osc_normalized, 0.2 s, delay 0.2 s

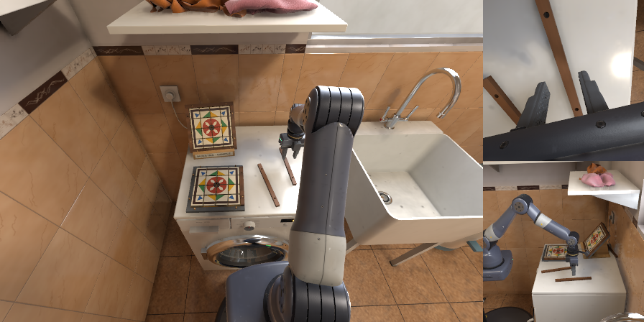R 596 -135 66, 0 0 -100, 3 -100 0, 40. Base. Camera 20 144 711, 66 -7 -75, -11 -99 0

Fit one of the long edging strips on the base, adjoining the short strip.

[0.000, -0.001, -0.122, 0.000, 0.000, 0.000, 0.55, 0.000, 0.000, 0.000]
